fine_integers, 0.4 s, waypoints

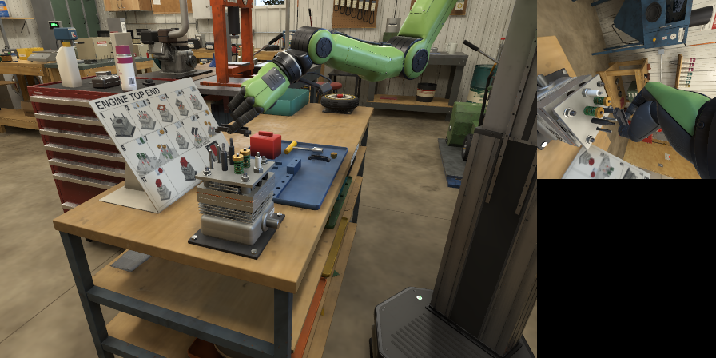R 674 -233 1055, 45 -56 -70, 77 64 -2, 5, tips 15 34 124, 16 63 125, 7 45 63, -10 43 55. Base. Camera 969 365 1240, -48 -77 -42, -85 53 -1
67424,-23298,105499,10061,21657,-4436,510,1532,3367,12415,1621,6282,12511,688,4473,6278,-999,4338,5524,0,0,0

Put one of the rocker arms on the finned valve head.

67618,-23647,104408,10331,21705,-4364,0,1641,4539,12012,1755,5120,12158,685,4475,6269,-998,4341,5517,-3,-1,1
